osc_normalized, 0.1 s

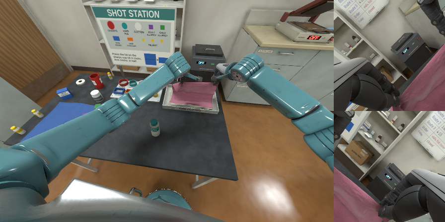R 690 -121 150, 25 5 -97, 95 15 26, 0, tips 15 37 126, 21 50 126, 5 50 127. L 671 46 146, 26 0 -96, -96 0 -26, 0, tips 14 -38 126, 22 -49 125, 6 -48 125. Base. Camera 162 17 507, 61 14 -78, 22 -98 0

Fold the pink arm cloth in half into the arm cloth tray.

[-0.006, -0.002, 0.007, 0.000, 0.000, 0.000, 0.99, 0.000, 0.000, 0.000, 0.000, 0.000, 0.000, 0.000, 0.000, 0.000, -0.005, -0.001, 0.009, 0.000, 0.000, 0.000, 1.00, 0.000, 0.000, 0.000, 0.000, 0.000, 0.000, 0.000, 0.000, 0.000, 0.000, 0.000, 0.000]
